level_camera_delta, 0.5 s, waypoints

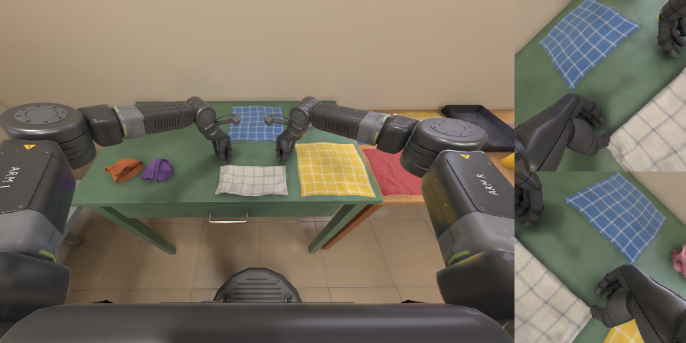R 96 531 457, -4 90 -44, -19 43 88, 18, tips 15 30 124, 21 63 125, 4 63 126, -13 64 122, -28 66 109. L -123 531 458, 5 90 -44, -19 -42 -89, 18, tips 15 -30 124, 21 -64 126, 4 -64 125, -13 -64 122, -28 -66 109. Base. Head 0 52. Camera 1415, 0 80 60, 100 0 0

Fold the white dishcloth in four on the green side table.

R502489503507499499513t500493500i500507500m500507500r500507500l500507500 L501489502507504501519t500512500i500489500m500489501r500491500l500488500 B500500500
